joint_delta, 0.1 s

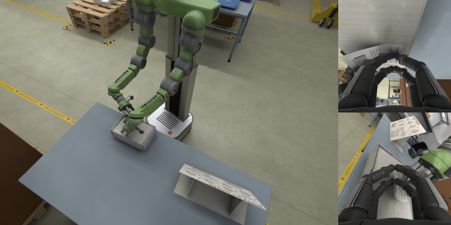R joints -11 0 35 52 95 -84 -24, 534 117 932, 14 93 -33, 64 17 74, 0, tips 19 -6 146, 18 8 146, -18 7 146, -18 -7 146. L joints 5 18 39 41 62 -113 -131, 626 139 908, 12 -42 -90, 97 26 1, 0, tips 18 4 146, 18 -6 146, -18 -7 146, -18 3 146. Torso joints 764. Base. Camera 919 740 1959, -46 -38 -80, -66 75 2

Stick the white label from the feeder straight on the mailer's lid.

R500503499497500499501526t500483500i500516500m500517500r500484500 L502505481493497515484500t500487494i500522490m500518491r500482489 T499 B500500500
